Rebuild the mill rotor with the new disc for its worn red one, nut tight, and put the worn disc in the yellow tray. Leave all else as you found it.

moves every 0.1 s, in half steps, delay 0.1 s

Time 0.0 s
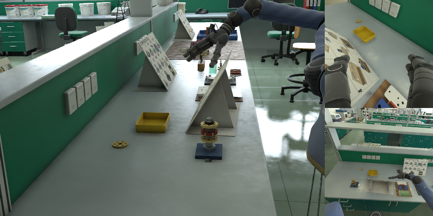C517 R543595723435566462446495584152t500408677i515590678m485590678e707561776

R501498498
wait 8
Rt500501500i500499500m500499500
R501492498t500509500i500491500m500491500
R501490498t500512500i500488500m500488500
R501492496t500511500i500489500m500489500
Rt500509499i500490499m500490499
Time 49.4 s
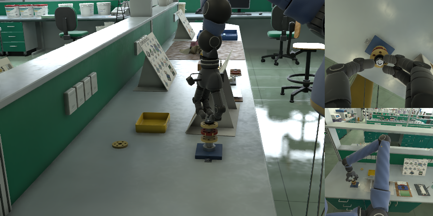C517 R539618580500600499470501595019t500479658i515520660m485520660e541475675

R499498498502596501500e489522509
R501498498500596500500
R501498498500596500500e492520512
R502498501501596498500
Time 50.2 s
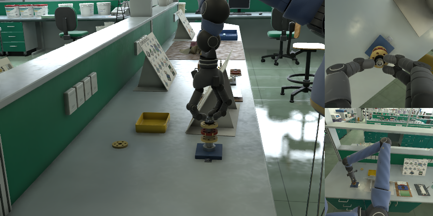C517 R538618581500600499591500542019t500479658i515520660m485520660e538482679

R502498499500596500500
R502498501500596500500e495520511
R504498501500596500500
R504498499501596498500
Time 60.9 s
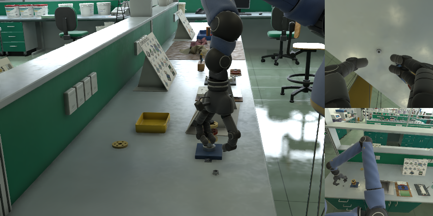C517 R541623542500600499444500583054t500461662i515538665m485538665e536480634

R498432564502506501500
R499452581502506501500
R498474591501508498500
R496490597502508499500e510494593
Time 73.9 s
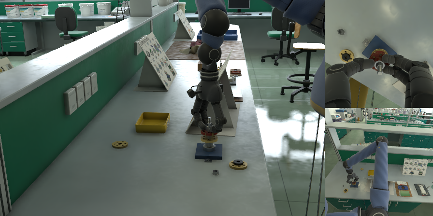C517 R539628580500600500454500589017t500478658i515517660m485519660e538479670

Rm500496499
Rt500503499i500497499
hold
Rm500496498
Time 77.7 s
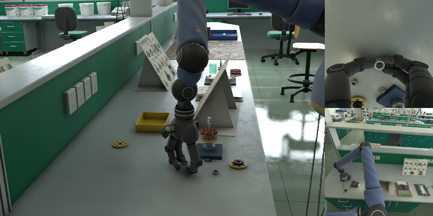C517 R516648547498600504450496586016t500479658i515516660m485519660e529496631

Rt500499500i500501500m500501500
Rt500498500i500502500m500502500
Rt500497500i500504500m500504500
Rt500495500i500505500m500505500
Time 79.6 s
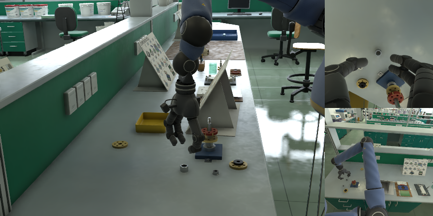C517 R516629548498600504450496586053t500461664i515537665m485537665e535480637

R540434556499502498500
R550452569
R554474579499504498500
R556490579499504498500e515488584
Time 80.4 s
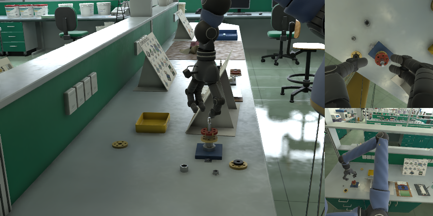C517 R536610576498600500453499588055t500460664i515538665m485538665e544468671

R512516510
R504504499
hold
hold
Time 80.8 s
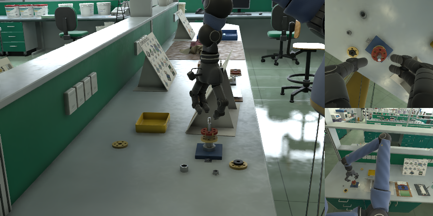C517 R539613580499600500453500588055t500460664i515538665m485538665e544470674

hold
hold
hold
hold
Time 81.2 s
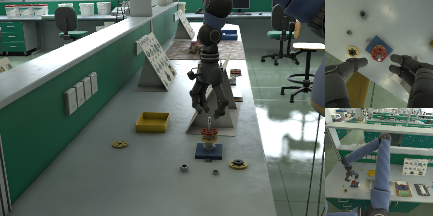C517 R539613580500600500453500588055t500460664i515538665m485538665e544470674

hold
hold
hold
R501498498
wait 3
R503520497501502498500
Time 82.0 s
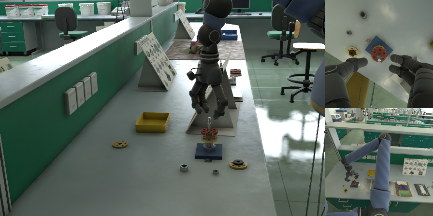C517 R538613580500600500453500588055t500460664i515538665m485538665e544470674

R503544497
R501554498500502500500
R501550498e480534490
R502540499e484526491
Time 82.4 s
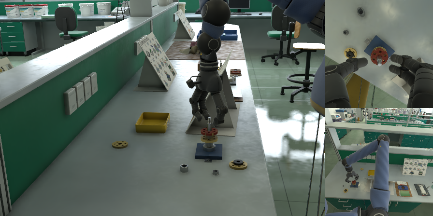C517 R538621580500600500454500589055t500460664i515538665m485538665e540476672

R504526499
R504514499
hold
hold
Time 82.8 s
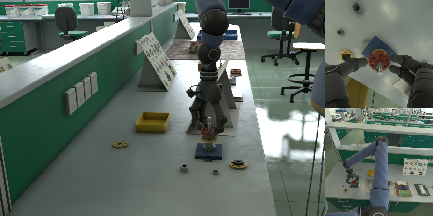C517 R538628580500600500455500589055t500460664i515538665m485538665e537479670

Rt500502497i500496495m500496495
Rt500505494i500495495m500495495
hold
Ri500496499m500501500
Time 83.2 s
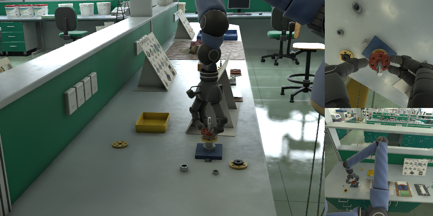C517 R538628580500600500455500589048t500464660i515534661m485534661e537480670

Ri500494499
Rt500501500i500499499
Rt500498504i500498499m500500499
Rt500501503i500497499m500498499
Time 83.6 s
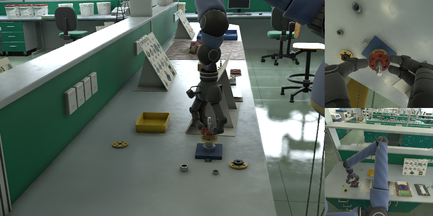C517 R538628580500600500455500589047t500464659i515533661m485535662e537480670

Rt500503501i500495498m500496498
Rm500497499
Rt500503498i500495498m500496498
hold
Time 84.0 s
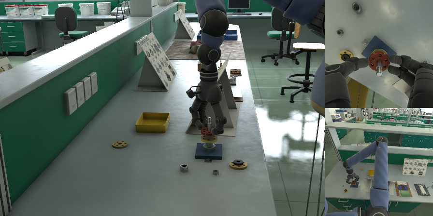C517 R538628580500600500455500589046t500465661i515533660m485534661e537480670

hold
hold
R503476497
R503456497
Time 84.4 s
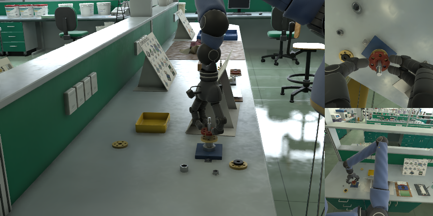C517 R538628580500600500455500589047t500464661i515533660m485534660e537480670

R502444499
R503444497
R503444497e523468513
R499446502e524466518
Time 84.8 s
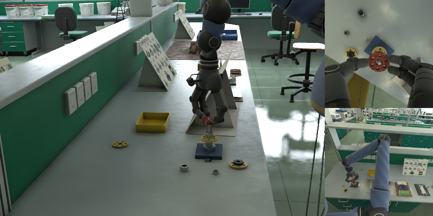C517 R539617580500600500455500589047t500464661i515532660m485534660e541474673

R489446517496504507500e529472544
R475450536491510516500e533478572
R460470563488518526500e534494598
R449492581484524533500e532512610
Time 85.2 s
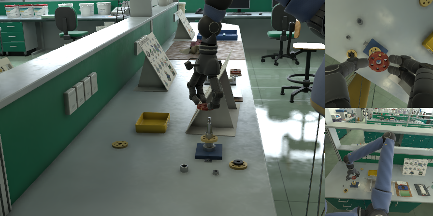C517 R534606586492600496459501591047t500464661i515532660m485533660e548467682

R445512588486526533500
R443520585490526528500
R444526583492526519500e503576601
R441528585497526510500e501588601
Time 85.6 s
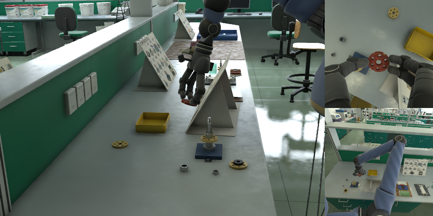C517 R521609605470595490477503597046t500464661i515532660m485533660e554471704

R443532587499528504500e501596594
R443530587498528501500e511582583
R445528588500526494500
R445526586501526488500
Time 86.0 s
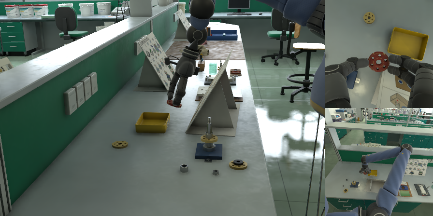C517 R508616625467594494496505600047t500464661i515532660m485533660e556489724

R443528585502526478500e507564548
R441532585501522467500e498566535
R445538580503514463500
R453538567504506466500
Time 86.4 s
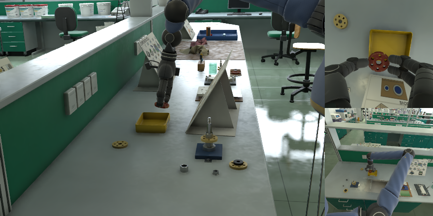C517 R498622641482598499513504599046t500464661i515532660m485533660e558500734

R468534543502502478500
R484528525501500490500
R497516512
R501504502
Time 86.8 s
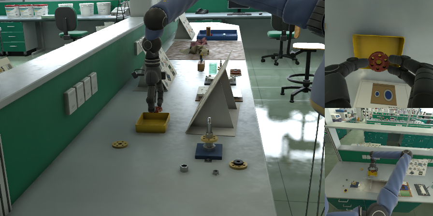C517 R491631653501600499516500599046t500464661i515532660m485533660e555506733

hold
hold
hold
hold
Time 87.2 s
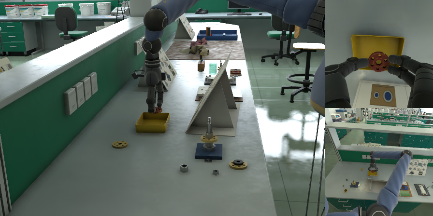C517 R491631653501600500516500599046t500464661i515532660m485533660e554506733

hold
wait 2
R493520496497500503500t500505498m500498500
R487544494494500505500
R490558497495500503500e493534504
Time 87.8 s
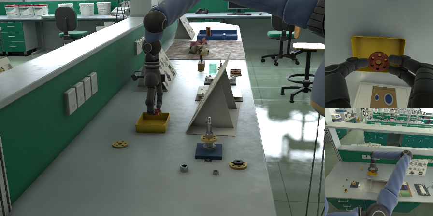C517 R490635653499600499516502599046t500464661i515532660m485534660e554507733

R498554499
R502540499
R503526497t500504498
R502510499t500501500i500499500m500499500
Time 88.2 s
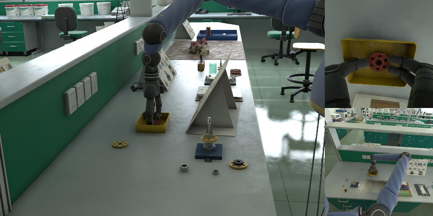C517 R489646653499600497515503599047t500464661i515532660m485534660e552513733

R502500499t500499501i500501500m500501500
Rt500498503i500503500m500503502
Rt500496506i500504503m500504505
Rt500499502i500505505m500504505
Ri500504505
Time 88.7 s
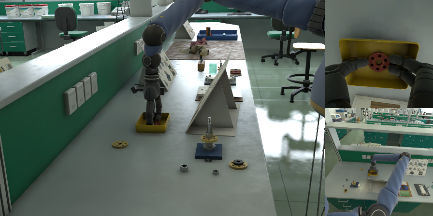C517 R489647652499600497515503599051t500461664i515534660m485536662e552514733

hold
Rt500500499
Rm500502501
Rt500499500
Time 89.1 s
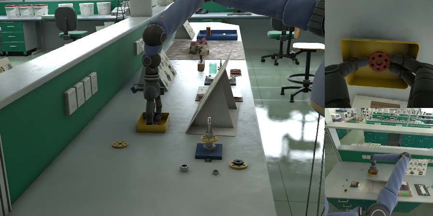C517 R489646652499600497515503599053t500462664i515538665m485537665e552514733

Rt500499501
hold
R502496499i500501501
R502480499m500502502
R502460499m500502501
R502448499m500500499
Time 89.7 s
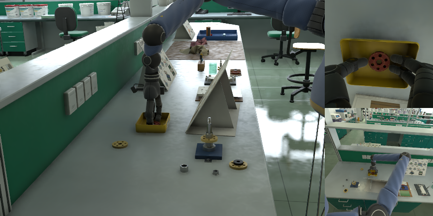C517 R489645653499600497516503599055t500461665i515538666m485539666e552514733

R502448494499498502500i500499499m500499499
R493458481500494500500t500500499
R482468463501492498500e479480465
R468482440502486499500
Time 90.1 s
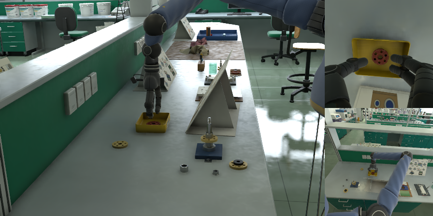C517 R488635651498600496513504599055t500461665i515538665m485539665e554509733

R458492425502482501500
R454498415502480501500
R452496415502480501500
R452494415502478501500
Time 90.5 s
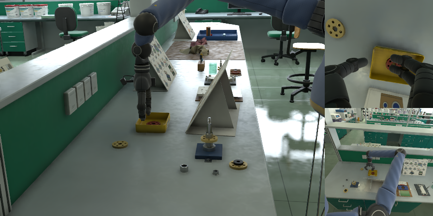C517 R480634639499600497503503600055t500461664i515538665m485539665e544506718

R454496415502478501500e457496406
R452496415501480502500
R452496415501480502500
R455498420501480502500
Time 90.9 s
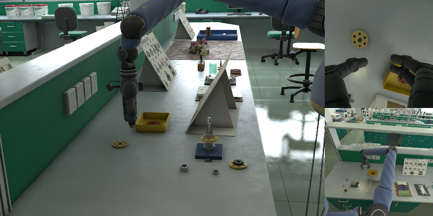C517 R468633619500600499486501599055t500461664i515538665m485539665e534505697

R459502427502480501500
R473514450502482501500
R489524474501486502500
R498518491499492502500
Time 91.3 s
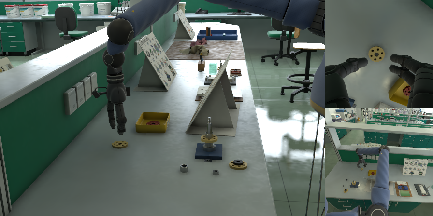C517 R459635604501600500471500596055t500461664i515538665m485539665e528507679

hold
hold
R502496499499500502500
hold
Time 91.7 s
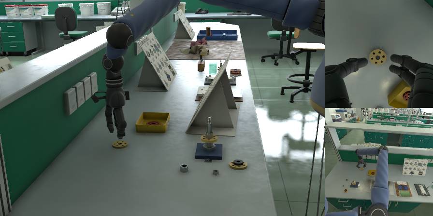C517 R458638603500600500468500595055t500461664i515538665m485539665e528508678

hold
hold
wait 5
R502496501
hold
